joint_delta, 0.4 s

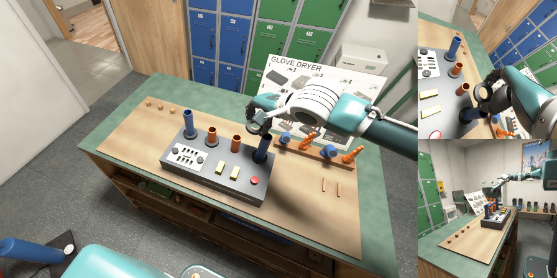R joints 86 36 -89 111 60 -53 39, 534 51 241, 9 8 -99, 71 70 12, 47, tips 15 15 125, 24 76 126, 6 77 125, -10 43 56, -22 42 51. Torso joints 807. Base. Camera 123 27 661, 56 25 -79, 40 -92 0

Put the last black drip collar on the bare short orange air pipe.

R441435479470384519570485t501515498i499492499m500492498r500500500l501499501 T498 B500500500
